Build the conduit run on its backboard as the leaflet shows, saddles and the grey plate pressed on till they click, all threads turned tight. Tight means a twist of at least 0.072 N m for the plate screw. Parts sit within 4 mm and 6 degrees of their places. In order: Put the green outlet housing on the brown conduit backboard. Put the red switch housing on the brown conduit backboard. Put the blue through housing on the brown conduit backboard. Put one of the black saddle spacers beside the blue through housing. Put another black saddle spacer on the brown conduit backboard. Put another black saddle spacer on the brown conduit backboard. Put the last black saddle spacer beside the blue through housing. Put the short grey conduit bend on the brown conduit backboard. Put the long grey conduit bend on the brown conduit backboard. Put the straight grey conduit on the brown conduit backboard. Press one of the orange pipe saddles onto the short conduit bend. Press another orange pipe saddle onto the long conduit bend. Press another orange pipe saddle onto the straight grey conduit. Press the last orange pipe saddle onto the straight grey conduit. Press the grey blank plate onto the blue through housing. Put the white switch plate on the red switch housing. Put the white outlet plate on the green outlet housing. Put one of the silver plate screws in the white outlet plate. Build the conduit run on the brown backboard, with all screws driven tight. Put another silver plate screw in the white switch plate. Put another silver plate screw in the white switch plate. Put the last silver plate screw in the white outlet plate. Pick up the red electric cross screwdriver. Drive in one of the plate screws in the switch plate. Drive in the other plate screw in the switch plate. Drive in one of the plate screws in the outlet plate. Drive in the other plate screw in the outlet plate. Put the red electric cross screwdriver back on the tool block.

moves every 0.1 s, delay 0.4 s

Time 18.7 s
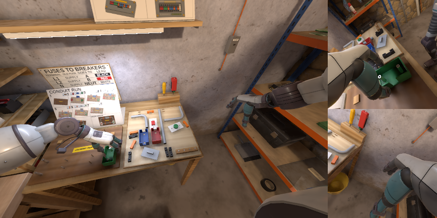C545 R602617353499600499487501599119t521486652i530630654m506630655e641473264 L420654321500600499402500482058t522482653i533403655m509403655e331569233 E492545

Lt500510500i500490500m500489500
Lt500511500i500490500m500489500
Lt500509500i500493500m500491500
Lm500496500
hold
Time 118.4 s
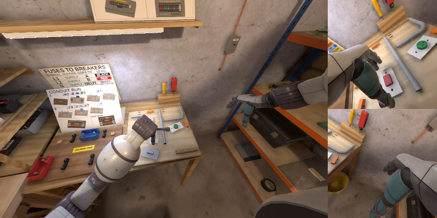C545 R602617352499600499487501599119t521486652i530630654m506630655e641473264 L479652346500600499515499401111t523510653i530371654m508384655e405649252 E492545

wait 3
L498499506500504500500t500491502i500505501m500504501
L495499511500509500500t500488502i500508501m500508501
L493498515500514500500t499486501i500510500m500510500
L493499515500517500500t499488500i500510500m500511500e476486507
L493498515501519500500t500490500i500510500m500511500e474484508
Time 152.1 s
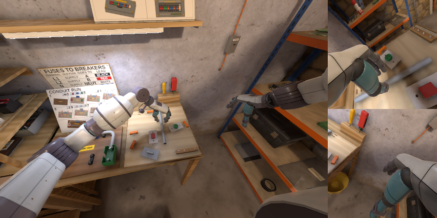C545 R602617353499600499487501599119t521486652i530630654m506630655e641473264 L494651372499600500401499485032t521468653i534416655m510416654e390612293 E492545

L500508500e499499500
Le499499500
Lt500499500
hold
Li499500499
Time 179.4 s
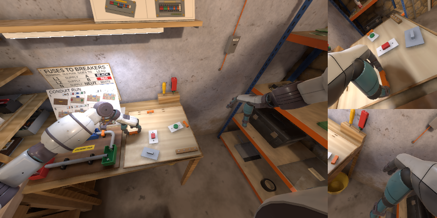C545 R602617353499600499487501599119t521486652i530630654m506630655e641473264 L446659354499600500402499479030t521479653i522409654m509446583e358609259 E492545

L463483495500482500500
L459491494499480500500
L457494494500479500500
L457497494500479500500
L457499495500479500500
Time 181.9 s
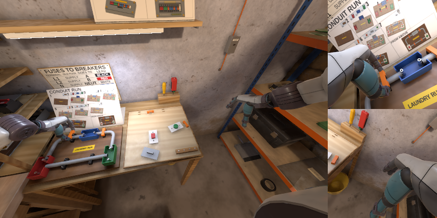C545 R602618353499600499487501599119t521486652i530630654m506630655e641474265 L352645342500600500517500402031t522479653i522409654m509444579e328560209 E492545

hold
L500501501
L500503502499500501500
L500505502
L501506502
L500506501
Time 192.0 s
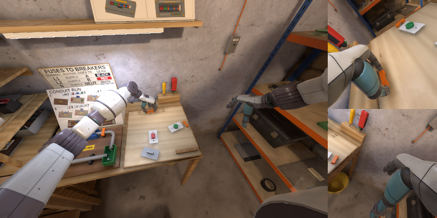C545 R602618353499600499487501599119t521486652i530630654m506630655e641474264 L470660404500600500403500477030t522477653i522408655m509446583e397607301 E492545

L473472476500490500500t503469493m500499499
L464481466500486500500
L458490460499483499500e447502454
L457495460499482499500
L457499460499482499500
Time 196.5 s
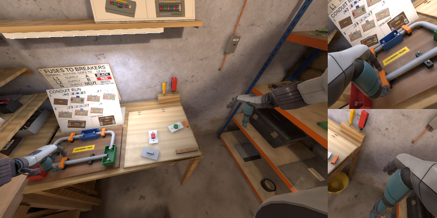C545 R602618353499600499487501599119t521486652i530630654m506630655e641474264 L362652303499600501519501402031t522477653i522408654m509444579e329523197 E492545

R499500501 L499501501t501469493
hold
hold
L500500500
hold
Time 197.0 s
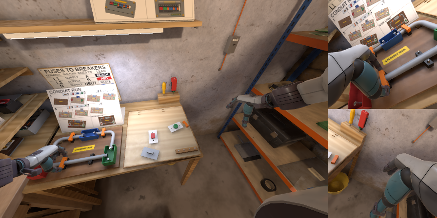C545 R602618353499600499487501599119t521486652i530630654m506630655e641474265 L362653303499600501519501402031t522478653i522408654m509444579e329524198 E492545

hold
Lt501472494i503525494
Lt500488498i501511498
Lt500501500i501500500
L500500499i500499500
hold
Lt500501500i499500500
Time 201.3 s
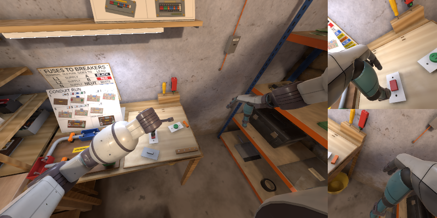C545 R602618353500600499487501599119t521486652i530630654m506630655e641474264 L480643349500600500537500407043t521485653i522399654m509445593e391629275 E492545

L554501521e552496523
L554500521501498500500e552494521
L554502520501498499500e552493518
L553504521501498499500e550492515
L550507520e544487516
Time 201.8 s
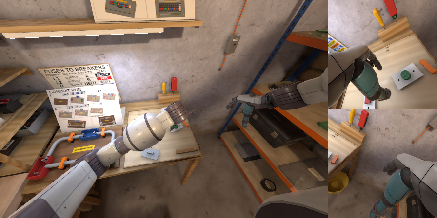C545 R602618353500600499487501599119t521486652i530630654m506630655e641474265 L508643360499600500541500409043t521485653i522399654m509445593e418630290 E492545

L538513515501499500500e528484516
L524514510e511483515
L510511505e501489509
Le498497503
L499501500
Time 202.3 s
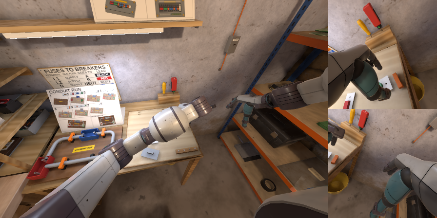C545 R602618352500600499487501599119t521486652i530630654m506630655e641474265 L534645370499600500543500410043t521485653i522399654m509445593e444626300 E492545

L499500500500500499500
hold
L500503500e497498502
L499510500e493494505
L498516501e491494505
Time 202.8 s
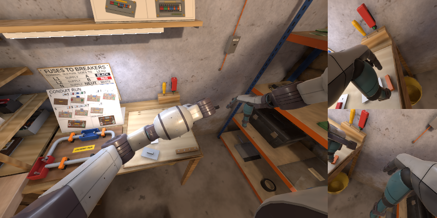C545 R602618353500600499487501599119t521486652i530630654m506630655e642474265 L539648372499600501544501410043t521485653i522399654m509445593e448621304 E492545

L499520501e494499501
L500522500499500499500e497504496
L500519500
L499513500
hold
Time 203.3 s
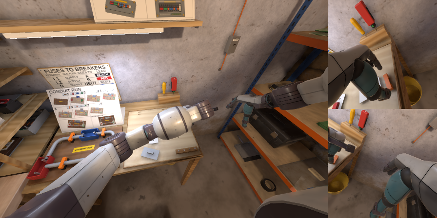C545 R602618353499600499487501599119t521486652i530630654m506630655e641474264 L538653372499600501544501410043t521485653i522399654m509445593e445619305 E492545

hold
hold
hold
Lt500499500i500501500
Lt500495500i500505500
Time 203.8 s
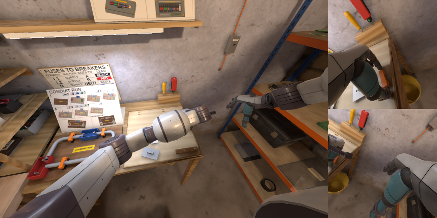C545 R602618353499600499487501599119t521486652i530630654m506630655e641474265 L538660372500600500544500410043t521485653i522399654m509445593e444621303 E492545

Lt500492500i500508500
Lt500490500i500510500
Lt500489500i501510500
Lt501493499i501507499m500500499
Lt502482497i503518497m500501496
Lt503471493i504529493
Lm500500496
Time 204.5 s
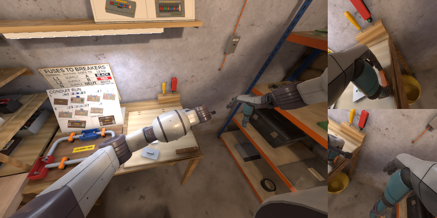C545 R602618353499600499487501599119t521486652i530630654m506630655e641474265 L538660372500600500544500410033t521479653i522405655m509445593e444621303 E492545

Lt502469493i504531492m500500496
Lm500500496
Lm500500496
hold
Li505531492m500500496
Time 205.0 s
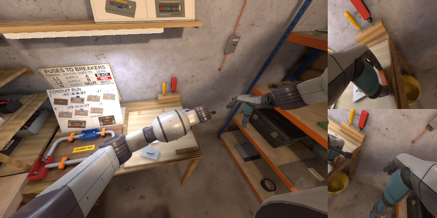C545 R602618353499600499487501599119t521486652i530630654m506630655e641474265 L538660372500600500544500410029t522477653i522407655m509446588e444621303 E492545

L501496500
L500486500m500500497
L497474501m500499498
L487467504e490488510
L474467507e478487510
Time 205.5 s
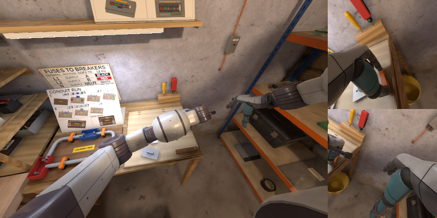C545 R602618353499600499487501599119t521486652i530630654m506630655e641474265 L538660372500600500544500410030t521477653i522407654m509446583e444621303 E492545

L458475510500501500500e463490505
L447484511500503500500e453494499
L441492510499503500500e447496493
L440496506499503500500e446497489
L441498502500503500500e446497485
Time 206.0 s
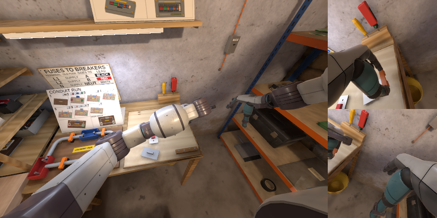C545 R602618353499600499487501599119t521486652i530630654m506630655e641474264 L533648374500600500544500410030t521477653i522407655m509445579e440617307 E492545

L441501497500503500500e445498481
L441501492500503500500e445498477
L441500487499503500500e445497474
L443500482499503500500e446496470
L444500478499502500500e447494467
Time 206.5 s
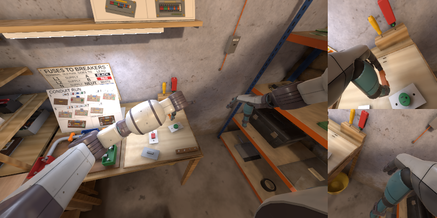C545 R602618353499600499487501599119t521486652i530630654m506630655e642474264 L505643377500600500539500408030t521477653i522407654m509445579e414615303 E492545

L446500474500502500500e448493464
L448500471500503500500e449491461
L450501468499503500500e450489458
L450500467499503500500e452485456
L451500464499503500500e453482453
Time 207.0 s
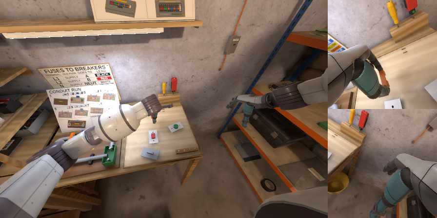C545 R602618353499600499487501599119t521486652i530630654m506630655e642474264 L476643370500600500534500406030t521477653i522407654m509445579e387613289 E492545

L452500463499503500500e454479451
L454500463499503500500e456474449
L454501462500503500500e458469446
L454500462500503500500e460464444
L455501460e463459443
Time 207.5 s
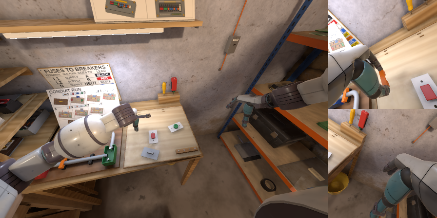C545 R602618353499600499487501599119t521486652i530630654m506630655e642474264 L450643354500600501529500404030t521477653i522407654m509445579e361607267 E492545

L455500461499502500500e466452443
L455500461499503500500
L455502460499503500500
L455502461500503499500
L455504462
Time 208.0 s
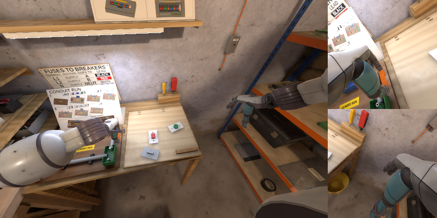C545 R602618353499600499487501599119t521486652i530630654m506630655e642474264 L427643335500600501524501403030t521477653i522407654m509445579e340591240 E492545

L460507466
L471510475499501500500
L482510486
L492507495
hold
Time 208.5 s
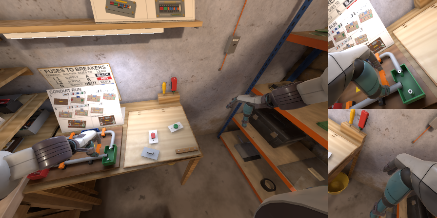C545 R602618353499600499487501599119t521486652i530630654m506630655e642474265 L404644316500600501520501402030t521477653i522407654m509445579e328561212 E492545

L500500500
hold
hold
Lt504469492m500499499
L500501501
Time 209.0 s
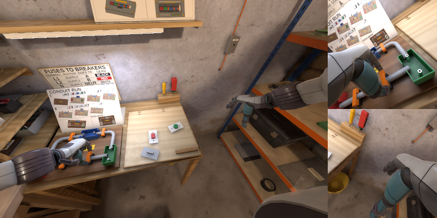C545 R602618353499600499487501599119t521486652i530630654m506630655e641474265 L396648308500600500519500402030t521477653i522407654m509445579e327549204 E492545

L500503502
L499505502500499500500
L499506501
L500506500
L500506500
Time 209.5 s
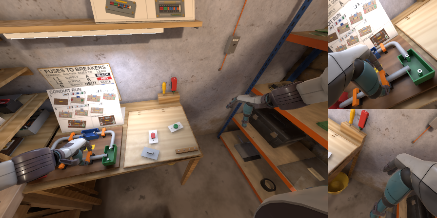C545 R602618353499600499487501599119t521486652i530630654m506630655e641474265 L396648308500600500519500402030t522477653i522407655m509444579e327549205 E492545

L500506500
L500506500
L501506500
L500506500
L500505500
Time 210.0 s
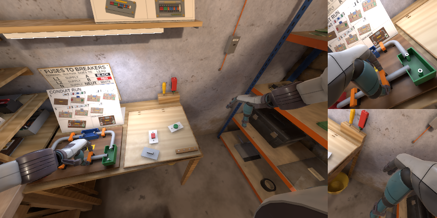C545 R602618353499600499487501599119t521486652i530630654m506630655e641474265 L396650309500600500520500402030t522476653i522407655m509444578e327551205 E492545

L500507500
L500509500
L500511500
L500511500
R499500501 L500500500t502469493
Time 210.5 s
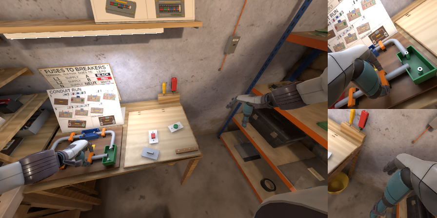C545 R602618353499600499487501599119t521486652i530630654m506630655e641474265 L395652309500600500520500402030t522477653i522407654m509444578e327552206 E492545

hold
hold
L500498500
hold
hold
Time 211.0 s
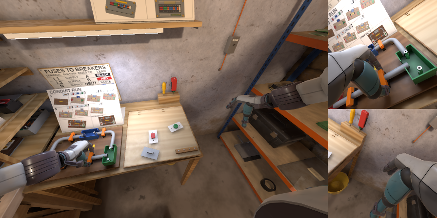C545 R602618353499600499487501599119t521486652i530630654m506630655e641474265 L395653309500600500520500402031t522477653i522407654m509444578e327553206 E492545

Lt501484497i502516497
Lt500499500i500501500
Lt500501500i500499500
hold
Lt500500499i500499500
hold
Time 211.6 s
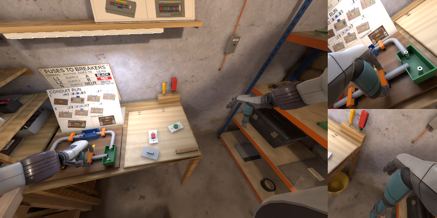C545 R602618353499600499487501599119t521486652i530630654m506630655e642474265 L396653309500600500520500402032t521478653i522407654m509444578e327553206 E492545

Lt500504500i500496500m500500501
Lt500507500i500493500m500501506
Lm500500507
Lt500502500i500498500m500500507
L501496500m500500507
L501487500t500498500m500501506
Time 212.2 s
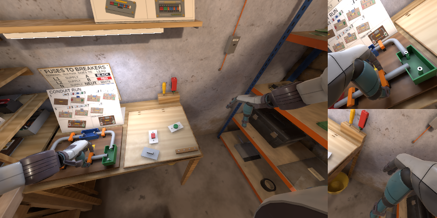C545 R602618353499600499487501599119t521486652i530630654m506630655e641474265 L395653309500600500520500402037t521482653i522403655m509444579e327553206 E492545

L500481500m500501505
L500480500
L500486500
hold
hold
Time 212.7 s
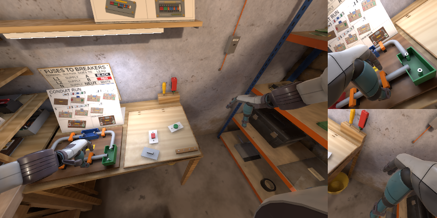C545 R602618353499600499487501599119t521486652i530630654m506630655e642474265 L396650309500600500520500402042t521485653i522399655m509445591e327552205 E492545

L500500500
hold
hold
Lt500503501i501496501m499500506
Lt500512502i504488502m499497526
Lt500522500i506477500m498471550
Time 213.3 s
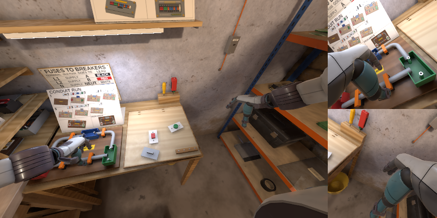C545 R602618353499600499487501599119t521486652i530630654m506630655e642474265 L396645309500600500520500402041t521484653i522399655m509445592e327548204 E492545

Lt500524498i507478498m500434552
Lt500517497i508486498m501437533
Lt500509498i506493498m503455510
Lm502480500
Li501499500
Lm500496500
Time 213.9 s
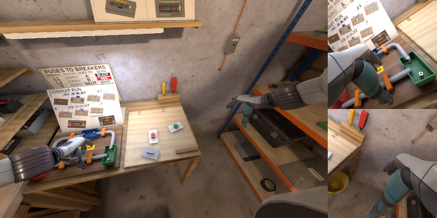C545 R602618353499600499487501599119t521486652i530630654m506630655e641474265 L396645309500600500520500402087t521505654i528377655m506418644e327548204 E492545

hold
hold
hold
hold
hold
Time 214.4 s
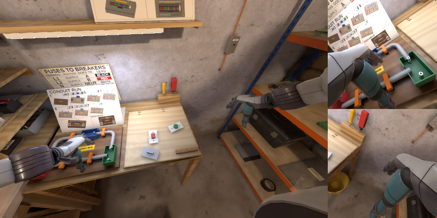C545 R602618353499600499487501599119t521486652i530630654m506630655e641474265 L396645309500600500520500402119t521514652i534371654m509370654e327548204 E492545

L508496505500501500500t500492502i500505501m500503500
L518491511500502500500t500488502i500508501m500506500
L532490520500505500500t500486501i500510500m500509500
L541493525500507500500t500488500i500510500m500510500
L548497527500509500500t500490500i500510500m500511500
L550498526500509500500t500490500i500510500m500511500
L552499522501509500500t500490500i500511500m500511500e517552544
